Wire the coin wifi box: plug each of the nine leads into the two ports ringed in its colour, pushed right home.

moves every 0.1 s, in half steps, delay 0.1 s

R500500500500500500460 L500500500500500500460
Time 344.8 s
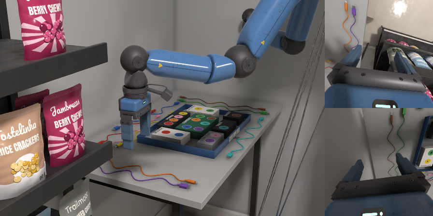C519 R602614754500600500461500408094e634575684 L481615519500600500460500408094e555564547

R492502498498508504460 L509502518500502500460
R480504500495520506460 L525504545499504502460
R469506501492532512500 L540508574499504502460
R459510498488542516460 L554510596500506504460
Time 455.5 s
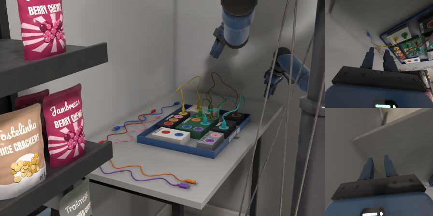C519 R624647730489592538435522427032e652610633 L557599732459591500524511403029e569563655

L443448493543498478500
L439452476544496477500
L435458456543496474500
L430476438537496473500
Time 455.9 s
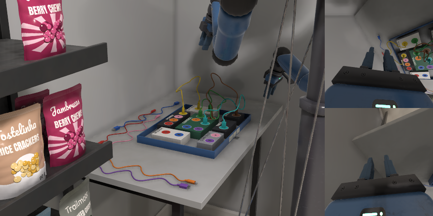C519 R624647730489592538435522427032e652610633 L542587729477591534531540414029e558578646

L427496421529496472500
L428522413518494471500
L431548412509494471500
L433564418501494470500
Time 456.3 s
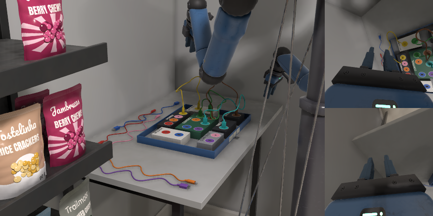C519 R624647730489592538435522427032e652610633 L529587714492586550542548423029e545593630

L432568428494492466500
L433578446496490463500
L435592465501490461500
L441600484504486462500
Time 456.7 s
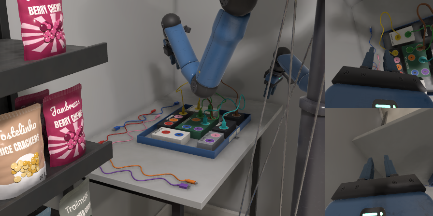C519 R624647730489592538435522428032e652610633 L512605698515585550560533427029e536601614

L445604499509482462500
L450606507513480464500
L455608512513480464500
L458606514512478466500
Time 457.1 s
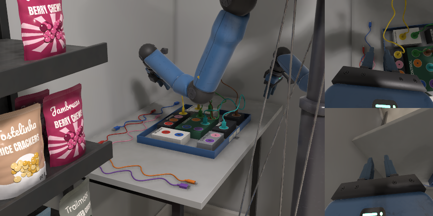C519 R624647730489592538435522428032e652610633 L500628698532574559576517438029e532603605

L459602512513478468500
L467586509510480474500
L475564506507482481500
L487536505505488489500
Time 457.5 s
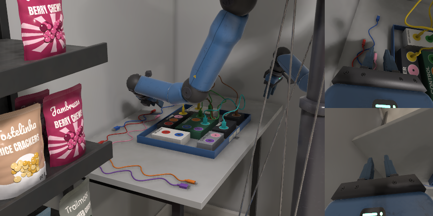C519 R624647730489592538435522428032e652610633 L492649700538561570587502451029e527602604

L495512502
L500502500
hold
hold
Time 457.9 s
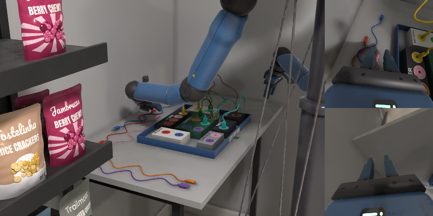C519 R624647730489592538435522428032e652610633 L490652700537558573589500455029e526601605

hold
L503510504
L505522504
L505530504
L504532506
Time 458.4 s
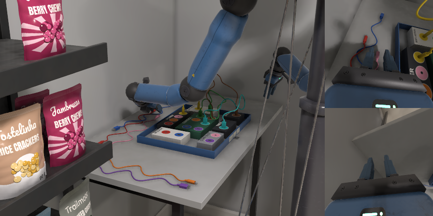C519 R624647730489592538435522428032e652610633 L491655701537558572589500455029e525601605

L502526505
L502518501
L501512498
L500508500
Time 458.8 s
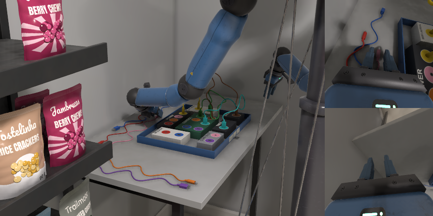C519 R624647730489592538435522428032e652610633 L491661702537558572589500455029e524600607

hold
hold
hold
L500502500498502499471
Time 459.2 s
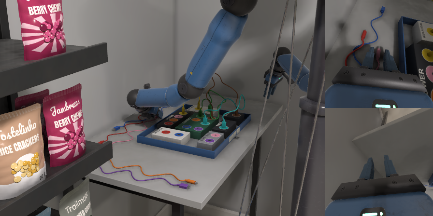C519 R624647730489592538435522428032e652610633 L491662702537558573589500455029e524599608

hold
L500502500500500500500
hold
hold
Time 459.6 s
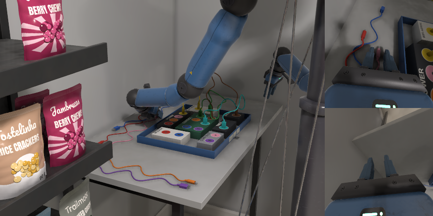C519 R624647730489592538435522428032e652610633 L491662702538558572589500454029e523599608

hold
hold
hold
hold
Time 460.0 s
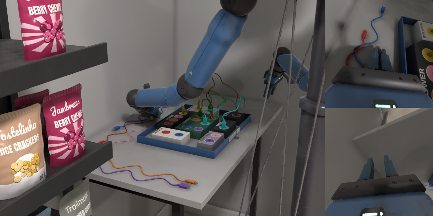C519 R624647730489592538435522428032e652610633 L491662702537558572589500454010e523599608

hold
L503482499500504504500
L503460499505508509500
L502454501513518519500
L503460499517526530500
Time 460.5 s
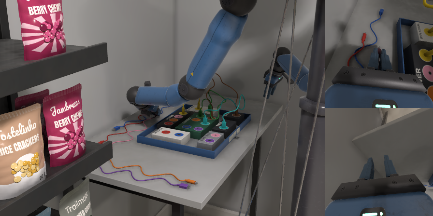C519 R624647730489592538435522428032e652610633 L491659702537559572588503453010e525600606

L504452497518530537500
L506440496518532542500
L508438493520534542500
L509442486521534541500
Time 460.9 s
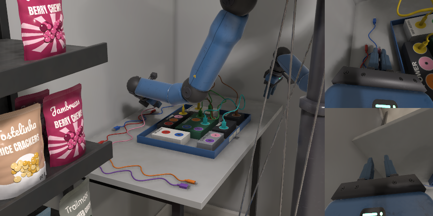C519 R624647730489592538435522428032e652610633 L492646701537559572570533437010e528602604

L509446480521532541500
L510448478522532542500
L510452474522532542500
L511456472522532542500
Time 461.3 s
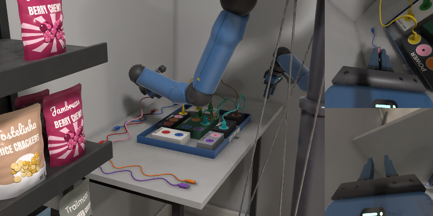C519 R624647730489592538435522428032e652610633 L494634697535560572536562431010e531605600

L514460471522532543500
L514462471522532543500
L515470472521532541500
L517478473521532541500
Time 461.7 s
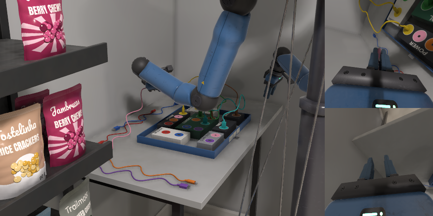C519 R624647730489592538435522428032e652610633 L497625691533559574496579439010e535607595

L518484475520532542500
L521490474518534542500
L520494476516536541500
L519498478516536541500
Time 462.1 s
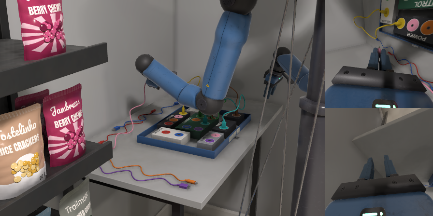C519 R624647730489592538435522428032e652610633 L501621685533558574456579457010e539609591

L517500482516538541500
L517504483514540540500
L517508483513540539500
L515512487510540540500
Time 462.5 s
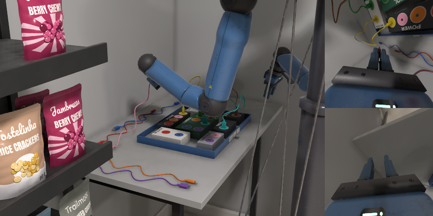C519 R624647730489592538435522428032e652610633 L505621681536560571424564484010e542609589

L515516492508540539500
L514520493508540539500
L513526495506542538500
L514534498504542537500
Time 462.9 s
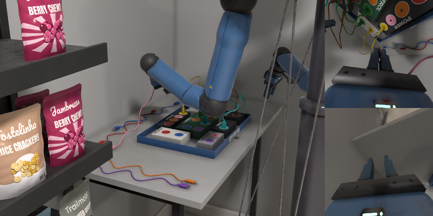C519 R624647730489592538435522428032e652610633 L508625678538567564409538514010e542609589

L516544494503544537500
L518554491501544536500
L515554492500542533500
L511550492498536528500
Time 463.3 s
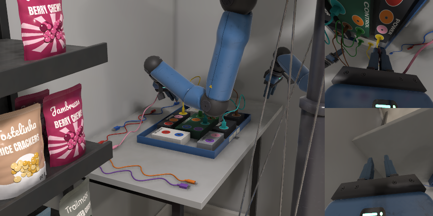C519 R624647730489592538435522428032e652610633 L512635677538576553412511546010e543610590

L505548494499522517500
L504542497
L501524498500502500500
hold
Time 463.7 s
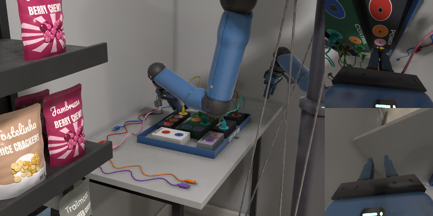C519 R624647730489592538435522428032e652610633 L514644676536581546421500561010e545610590

L500500500
L500500500
hold
L499506502
